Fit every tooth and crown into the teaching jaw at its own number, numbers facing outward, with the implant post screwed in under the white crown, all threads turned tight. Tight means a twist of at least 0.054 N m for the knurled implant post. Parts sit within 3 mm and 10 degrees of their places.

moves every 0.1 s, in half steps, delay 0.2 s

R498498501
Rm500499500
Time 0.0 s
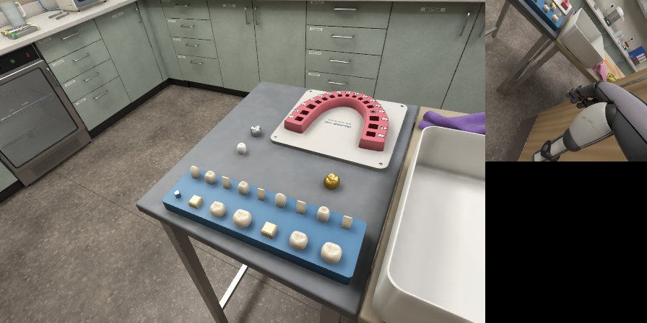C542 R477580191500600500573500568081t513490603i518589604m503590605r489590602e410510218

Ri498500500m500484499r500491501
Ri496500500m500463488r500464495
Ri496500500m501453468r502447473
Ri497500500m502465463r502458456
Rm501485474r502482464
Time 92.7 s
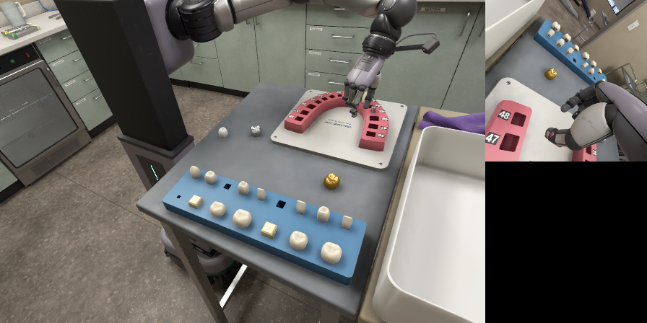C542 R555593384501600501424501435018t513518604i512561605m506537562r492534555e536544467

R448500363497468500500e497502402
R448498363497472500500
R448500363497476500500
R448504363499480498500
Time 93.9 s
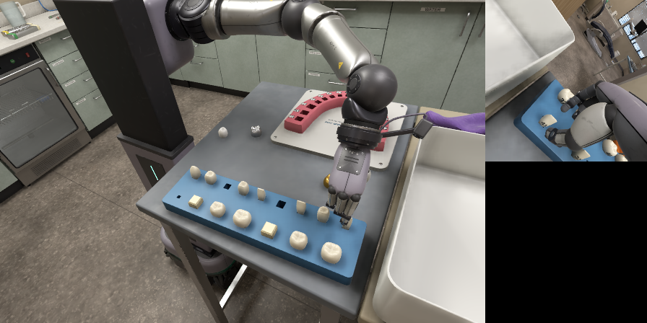C542 R533602324500600500451500413018t513518604i512561605m506537562r492534555e527550419

R500510503
R500502503
hold
hold
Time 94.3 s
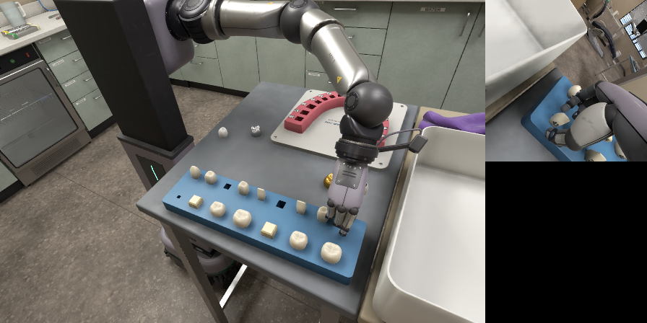C542 R533608323500600500451500413018t513518604i512561605m506537562r492534555e527551417

hold
hold
hold
R498496504
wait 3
R501500504t499504500i500497500
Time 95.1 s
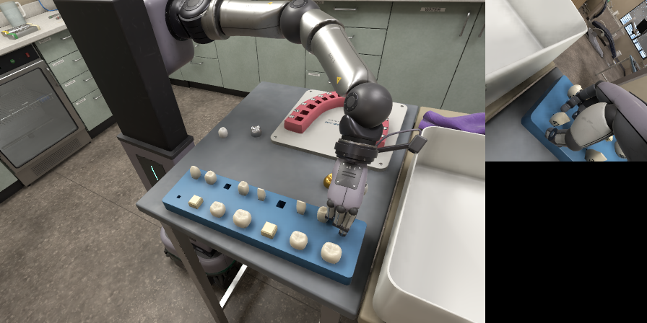C542 R533608323500600500451500413018t513518604i512561605m506537562r492534555e527551417

Ri500496500
Rt500504500
Rt500504500i500496500
Rt500504500i500496500
Ri500496500
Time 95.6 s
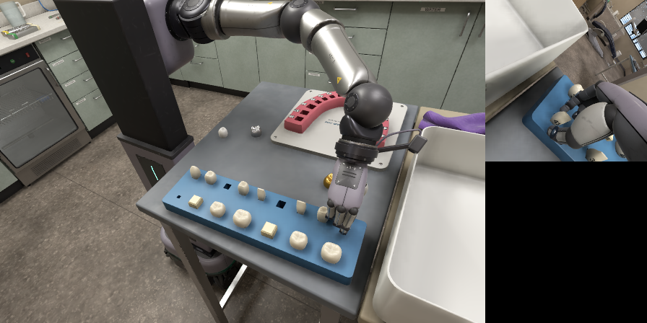C542 R533608324500600500451500413013t512522604i512557605m506537562r492534555e527551418

Rt500504500i500496500
Rt500504500i500496500
Rt500504500i500496500
Rt500502499
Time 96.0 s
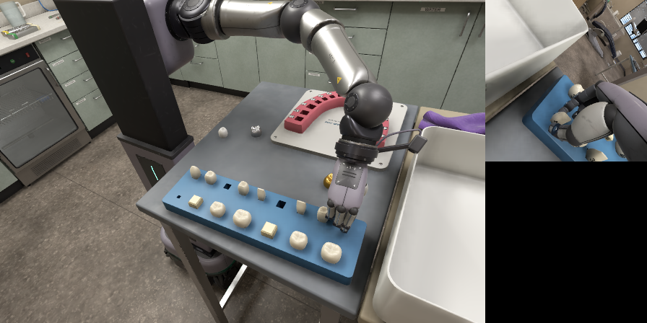C542 R533608324500600500451500413007t513526604i513553605m506537562r492534555e527551418

R500490503t501506498i501493498m500500498r500500499
R500478503t501510497i502489496m500500497r500500497
R500460503t501510497
R499442506t501512496i502489496m500500497
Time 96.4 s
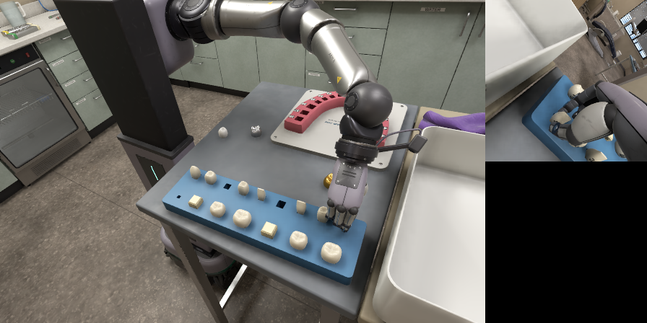C542 R533608324500600500451500413005t513527604i513552606m506537561r492534554e527551418

R504426519r500500498
R510416539500502500500m500500497r500500498
R522422570t501511497r500500498
R530436599501504502500
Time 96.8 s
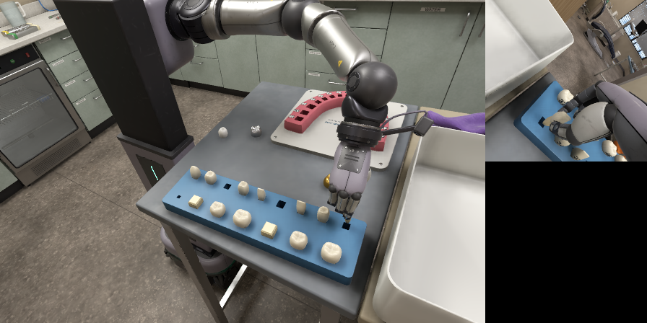C542 R533598325500600500451500413004t513527604i513551605m506537558r492534551e528550419

R538460620501506502500m500500498r500500498
R540478631
R542490637500508500500
R540496638500510500500m500500498r500501499
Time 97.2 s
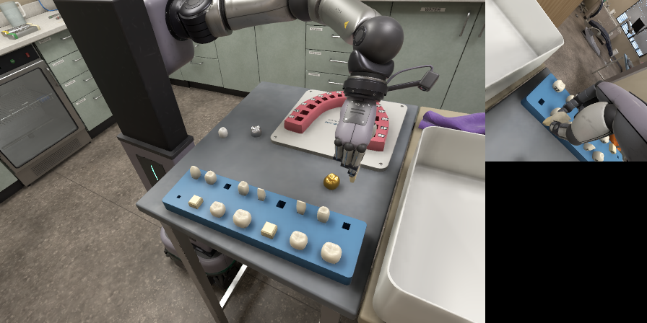C542 R539588340500600500449500414004t513527604i513551605m506537555r492534549e534545433

R540498638501512502500
R540500638501512502500
R542500637501512502500
R542500637501512502500m500501499r500501499
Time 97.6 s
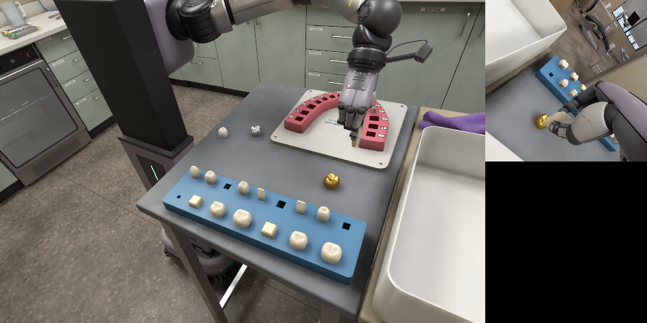C542 R546588363501600500444500417004t513527604i513551605m506537553r492535548e537542454

R542500637501512502500
R542500637500510500500e476516595
R542500637500510500500e473518587
R542500637500508500500e470520582
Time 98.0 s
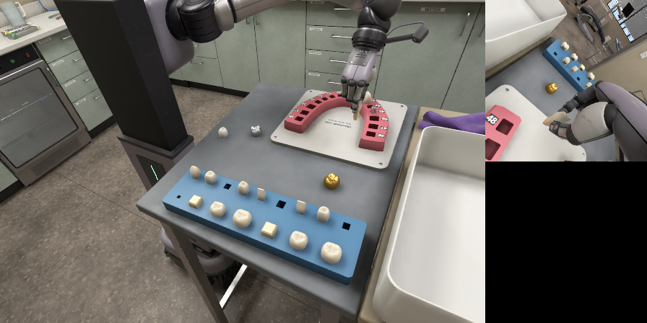C542 R553588386500600500439500421005t513527604i513551605m506538552r492536547e535542472

R541500635501506502500
R540502633501506502500
R537510623
R533518606
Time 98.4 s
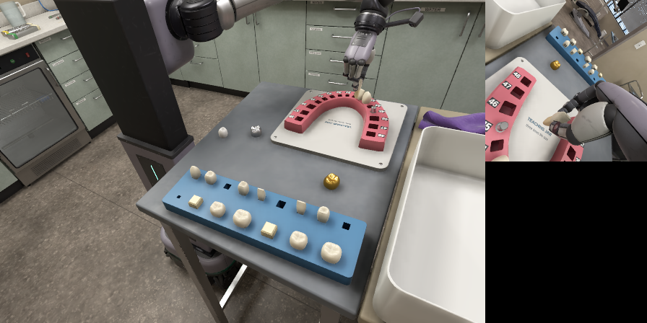C542 R560588408500600499436500424005t513527604i513551605m506538552r492536547e530546486

R522534573
R511546541e494526512
R503548518e499528506
R499538506502500499500
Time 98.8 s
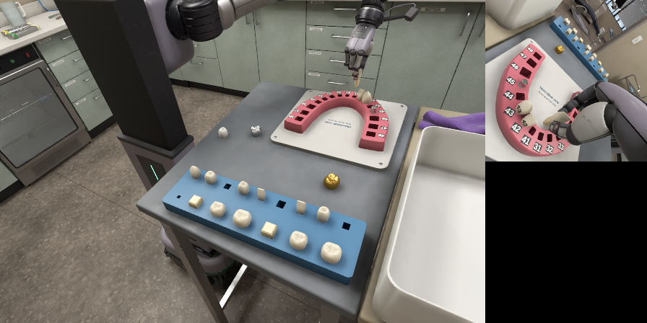C542 R566592425499600500434499425005t513527604i513551605m506538552r492536547e525547495

R498520501
hold
hold
hold
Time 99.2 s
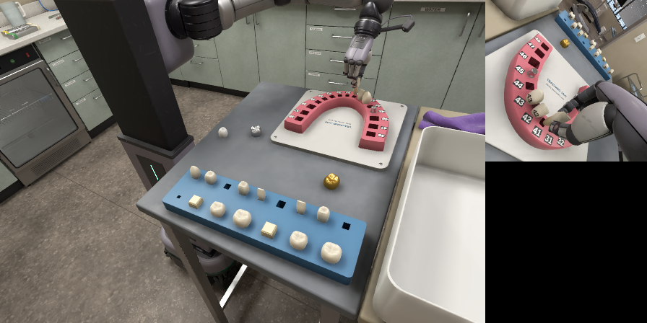C542 R566598426500600500434500425005t513527604i513551605m506538552r492536547e525551496

R497498500
hold
R496498498
hold
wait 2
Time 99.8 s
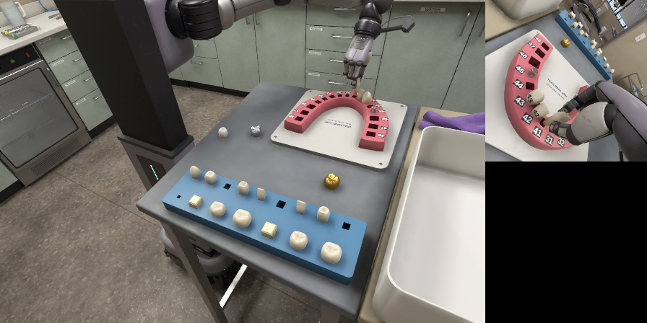C542 R566598426500600500434500425005t513527604i513551605m506538552r492536547e525551495

R497500500497504500500t502512497
R496504501497506500500
R496508501
R496512501
R497516500
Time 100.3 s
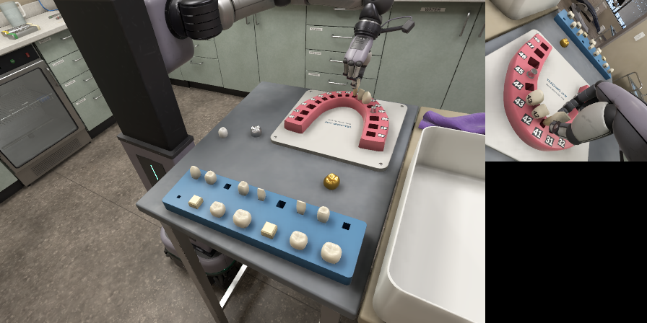C542 R566598426500600499433499426005t513527605i513551605m506538552r492536547e525551495

R497518500
R497522500
R497524500
R497522500
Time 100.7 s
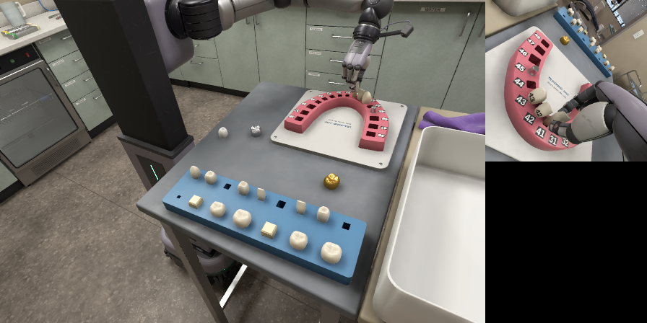C542 R566601426500600499432499426005t513528605i513551605m506538552r492536547e525552495

R497518500
hold
hold
hold
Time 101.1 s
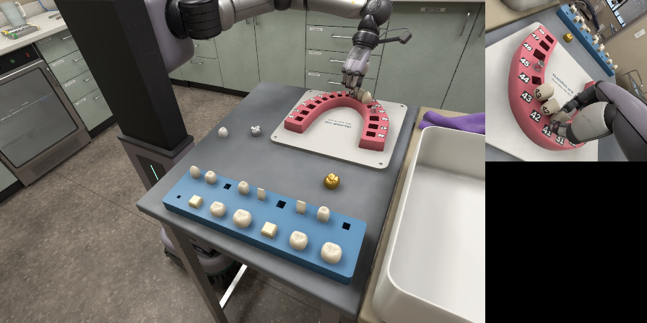C542 R566605426500600499433499426005t513527605i513551605m506538552r492536547e525554495

Rt501506498i501495498
R497498500t499500500i500500501
Rt500499500i500501500
R497494500t500497500i500502500
R498488501t500497500i500504500
R498476501t500492500i500508500m500499502r500499502
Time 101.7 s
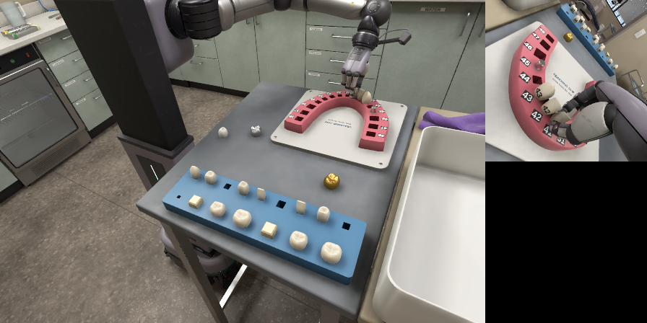C542 R566605426500600499432499426007t513526605i513552606m506538552r492536547e525554495

R497462500m500499505r500499504
R493448493t500495500r500498505
R476444473t500499500i499501500m499500505r500499505e498482501
R457448452500498500500m499500505r500499504
